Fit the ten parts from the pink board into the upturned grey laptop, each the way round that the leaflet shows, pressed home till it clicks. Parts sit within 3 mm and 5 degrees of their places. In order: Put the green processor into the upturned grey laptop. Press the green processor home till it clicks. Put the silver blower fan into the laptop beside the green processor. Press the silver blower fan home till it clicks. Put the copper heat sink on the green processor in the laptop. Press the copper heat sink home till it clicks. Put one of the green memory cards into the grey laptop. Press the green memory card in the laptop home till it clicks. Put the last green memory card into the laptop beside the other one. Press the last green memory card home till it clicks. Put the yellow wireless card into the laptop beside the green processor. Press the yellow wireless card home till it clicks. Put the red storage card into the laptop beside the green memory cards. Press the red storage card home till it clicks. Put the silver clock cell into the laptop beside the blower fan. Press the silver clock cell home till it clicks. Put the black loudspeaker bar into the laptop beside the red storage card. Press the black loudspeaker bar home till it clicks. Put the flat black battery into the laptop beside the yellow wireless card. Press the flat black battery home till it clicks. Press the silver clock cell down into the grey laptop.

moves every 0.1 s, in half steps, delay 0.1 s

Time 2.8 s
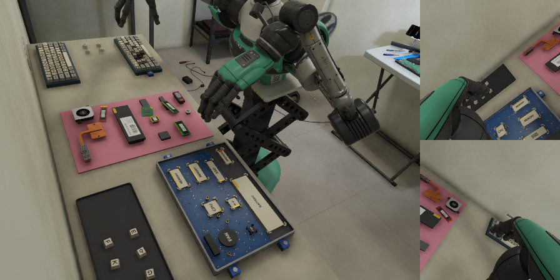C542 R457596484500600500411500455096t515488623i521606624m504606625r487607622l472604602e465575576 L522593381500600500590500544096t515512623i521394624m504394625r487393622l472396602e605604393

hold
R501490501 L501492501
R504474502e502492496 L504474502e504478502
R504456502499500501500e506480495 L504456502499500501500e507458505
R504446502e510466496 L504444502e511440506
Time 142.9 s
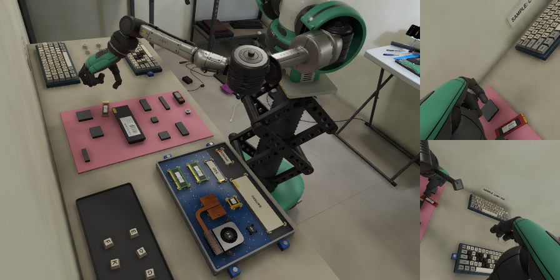C542 R478583507500600500401499483096t515488623i521606624m504606625r487607622l472604602e515566591 L434636444500600500598500522032t516486612i516423608m506456575r490460566l479461559e535590413

L501548498t502490497i501505500
L500528500t500495499i500501499
Lt500499499i501503499m500500498r500500499l500500499
L500500500t500502500i500502500m500500499r500500501l501500500
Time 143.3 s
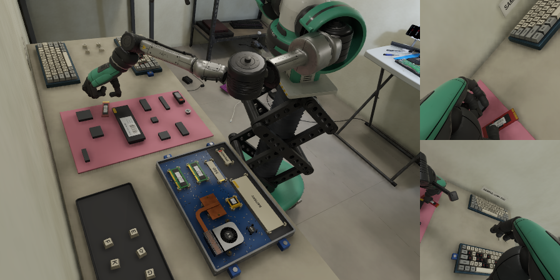C542 R478583507500600500401500483096t515488623i521606624m504606625r487607622l472604602e515566591 L434645444501600500598499522020t517477607i517429608m506456575r490460566l479461559e535592413

Lt500499500r500500501
Lt500499500m500500501l500500501
L502510501t500497499i500503499m500500499r500500499l500500499
L503526502t501500500i500501500m500500501r499500500l500501500
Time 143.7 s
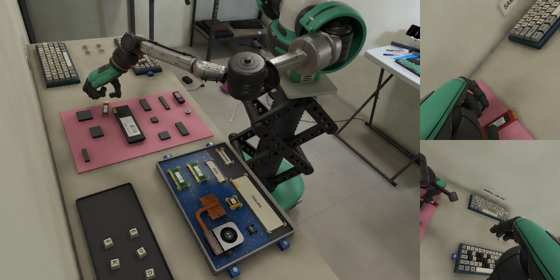C542 R478583507500600500401500483096t515488623i521606624m504606625r487607622l472604602e515566591 L434646444500600500598500522018t516477606i517432607m506456574r490460566l479461559e535593413

L506538501t500498499i500502499m500501500r500500499l500500499
L506542501t500498500i500499500m500500501r500500501l500500501
L504536500
L502526501t500500501
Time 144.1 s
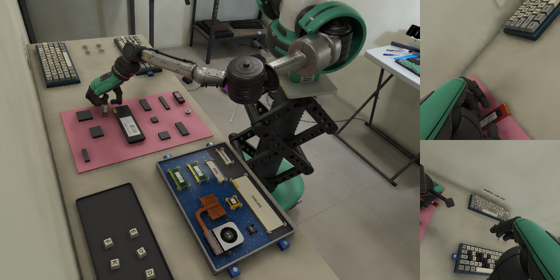C542 R478583507500600500401500483096t515488623i521606624m504606625r487607622l472604602e515566591 L435654444500600500598500522015t517474606i517432607m506456574r490460566l479461560e536596414

L500516500
Lr500500499
hold
hold
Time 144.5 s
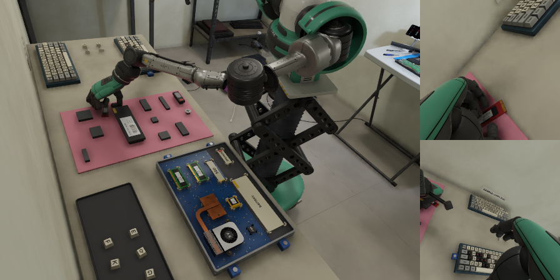C542 R478583507499600500401499483096t515488623i521606624m504606625r487607622l472604602e515566591 L435655444500600500598500522016t517475606i517432607m506456574r490460566l479461560e536597414

Lt501494500i501505501
Lt501491500i501507501
Lt500498499i500501500m500500499l500500499
Lt500497499i500503499m500500497r500500497l501500497
Lt500496498i500504498
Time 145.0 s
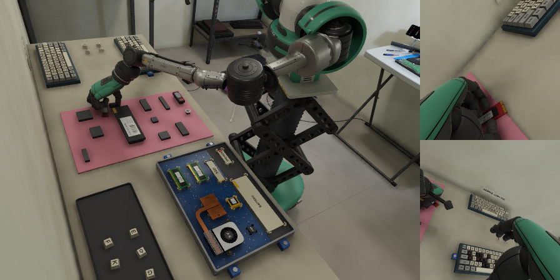C542 R478583507500600500401500483096t515488623i521606624m504606625r487607622l472604602e515566591 L435655444500600500598500522009t517470606i518436607m507456574r490460566l479461559e536597414

Lm500500497r500500497l501499497
Lt501495498i501506498m500500497r500500497l501500497
Lm500500497r500500497l500500498
L502498501m500500497r500500497l500500498
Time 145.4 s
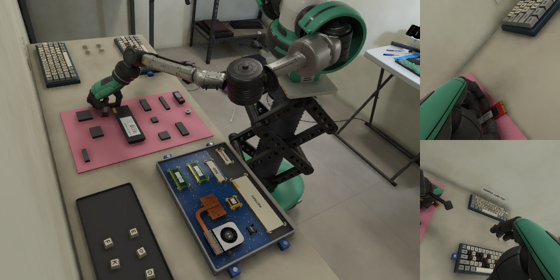C542 R478583507500600500401500483096t515488623i521606624m504606625r487607622l472604602e515566591 L435655444500600500598500522008t517469606i518436607m507456569r490460561l479461555e536597414

L502492501m500500497r500500497l500500498
L502480501m500500497l500499498
L500466500
L500462500t500494498m500500497r500499499l500499498
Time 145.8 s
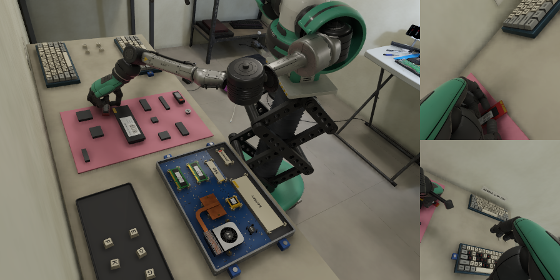C542 R478583507500600500401500483096t515488623i521606624m504606625r487607622l472604602e515566591 L435653444500600500598500522008t518469606i518436607m507456566r490460558l479460553e536597414

L500466500
L500478500
Li501506498m500499499r499499499l500499499
L500496500
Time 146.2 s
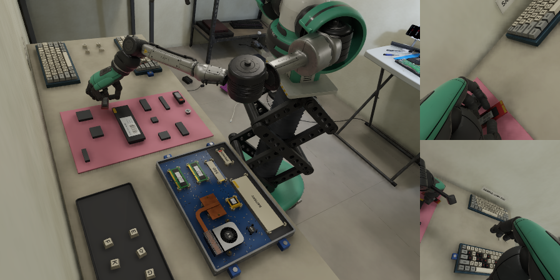C542 R478583507500600500401500483096t515488623i521606624m504606625r487607622l472604602e515566591 L435647444500600500598500522008t518469606i518436607m507456563r491459557l478459551e536594413

hold
Lr500498499
L501486498e500488496
L501466498e499480494
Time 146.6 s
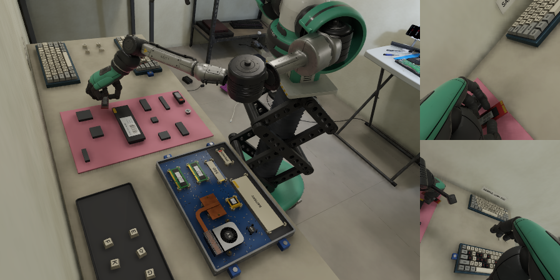C542 R478583507500600500401500483096t515488623i521606624m504606625r487607622l472604602e515566591 L435646444500600500598500522009t518469607i518437607m507455563r490457556l478458551e536593413

L504434498499502502500e501470487
L510408495500508500500
L525412482500524500500
L546438467500542500500
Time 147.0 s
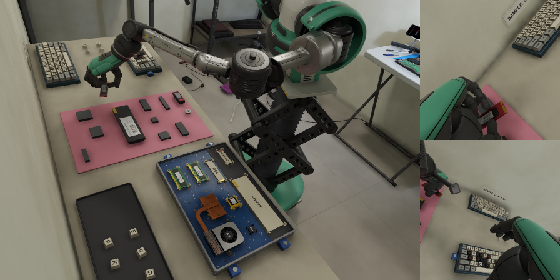C542 R478583507500600500401500483096t515488623i521606624m504606625r487607622l472604602e515566591 L436632443500600500598500518009t518469607i518437607m507455563r490457556l478458551e536589410

L563470455498554499500
L568488450501560498500
L568498450501562498500
L569502453501562498500
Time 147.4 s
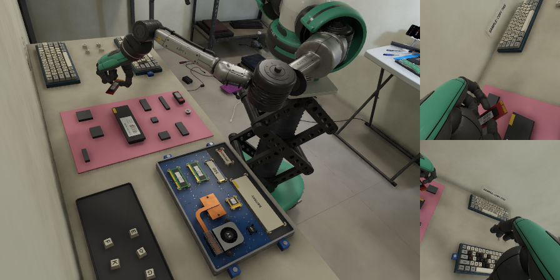C542 R478583506500600500401500483096t515488623i521606624m504606625r487607622l472604602e515566591 L451626433500600499597500474009t518469607i518437607m507455563r490457556l478458551e551588394

L569502453501562498500
L570502452499562497500e552498466
L571502450499562497500
L570500452501564498500
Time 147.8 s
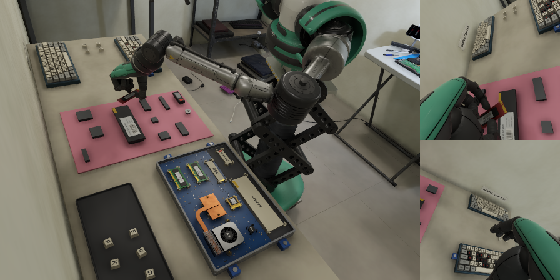C542 R478583507500600500401500483096t515488623i521606624m504606625r487607622l472604602e515566591 L465626424500600498577499436009t518469607i518437607m507455563r490457556l478458551e562588386

L570502452501564498500
L570502452501562498500
L570502452499562497500
L570502452499562497500
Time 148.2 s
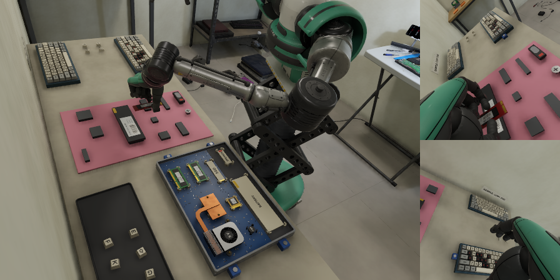C542 R478583507500600500401500483096t515488623i521606624m504606625r487607622l472604602e515566591 L479626414499600498541499409009t518469607i518437607m507455563r490457556l478458551e568588383

L570502452499562497500
L572504453499562497500
L570502452499562497500
L570502452499562497500e511490493
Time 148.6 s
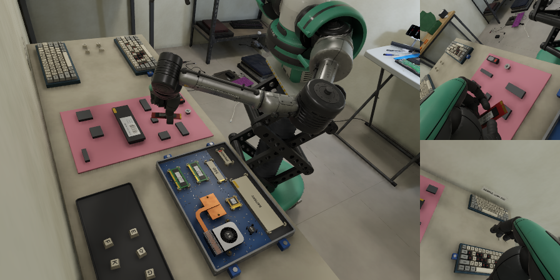C542 R478583507500600500401500483096t515488623i521606624m504606625r487607622l472604602e515566591 L492626405498600498504498400009t518469607i518437607m507455563r490457556l478458551e571588382

L570502452499562497500
L570500452499562497500
L570500452499564497500
L572500453498564499500
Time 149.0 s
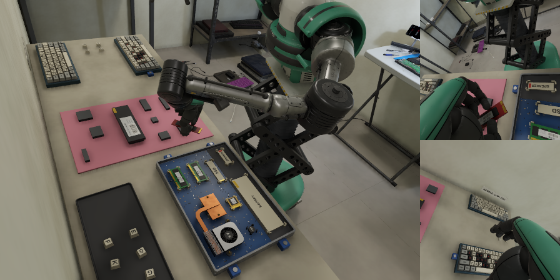C542 R478583507500600500401500483096t515488623i521606624m504606625r487607622l472604602e515566591 L508626394498600498456498410009t518469607i518437607m507455563r490457556l478458551e575586380

L568500455498560499500e525470490
L559500459498554499500e525448490
L555504461499548497500e524444491
L552526466499544497500e528470494
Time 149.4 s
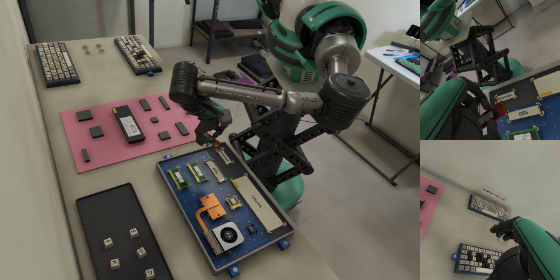C542 R478583507500600500401500483096t515488623i521606624m504606625r487607622l472604602e515566591 L520627386497600499425497434009t518469607i518437607m507455563r490457556l478458551e581578378

L545548469498538499500
L530566478500526500500
L516574489501512498500
L505568496498504499500
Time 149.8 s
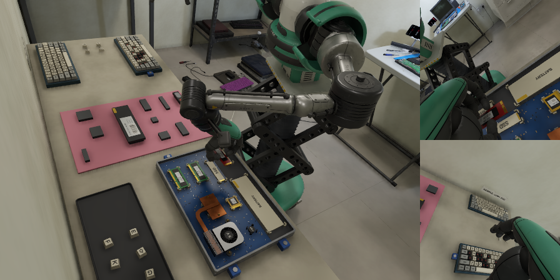C542 R478583507500600500401500483096t515488623i521606624m504606625r487607622l472604602e515566591 L527637381497600500414497450009t518469607i518437607m507455563r490457556l478458551e585578377

L500552500
L499528502
hold
L502500501
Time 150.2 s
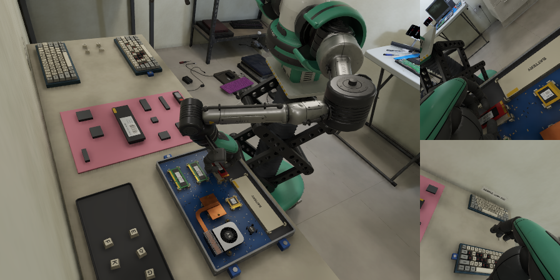C542 R478583507500600500401500483096t515488623i521606624m504606625r487607622l472604602e515566591 L527646381497600499413497451009t518469607i518437607m507455563r490457556l478458551e584580377

hold
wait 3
L499498502
Lt499493497
hold
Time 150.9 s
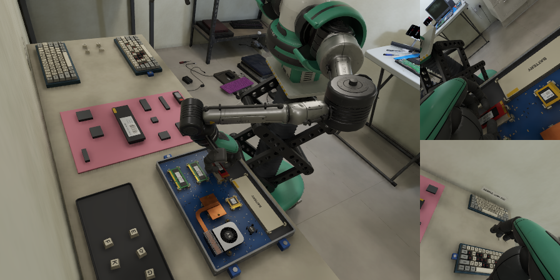C542 R478583507500600500401500483096t515488623i521606624m504606625r487607622l472604602e515566591 L527646381497600499413497451009t518469607i518437607m507455563r490457556l478458551e584580377

hold
L497506501503500499500
L493512500504502500500
L493516500504502500500
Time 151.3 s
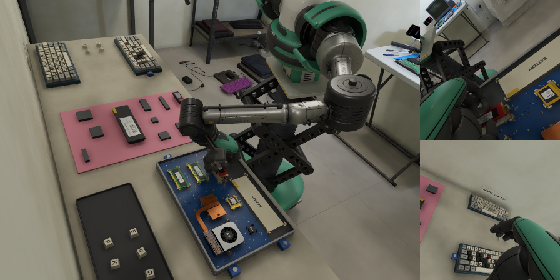C542 R478583507500600500401500483096t515488623i521606624m504606625r487607622l472604602e515566591 L527647381497600499413497451009t516469607i518436608m507455563r490457556l478458551e584580377

L496514500503500499500
L499512502
L500510500
L502506501
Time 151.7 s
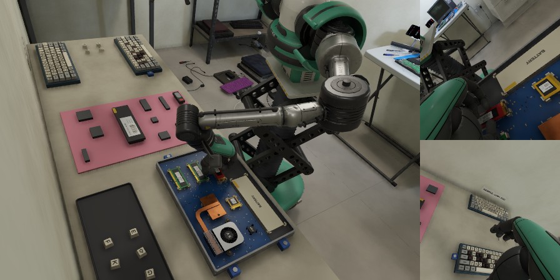C542 R478583507500600500401500483096t515488623i521606624m504606625r487607622l472604602e515566591 L526650382497600502413499451009t516469607i518436608m507455563r490457556l478458551e582581378

hold
hold
L500502500
hold
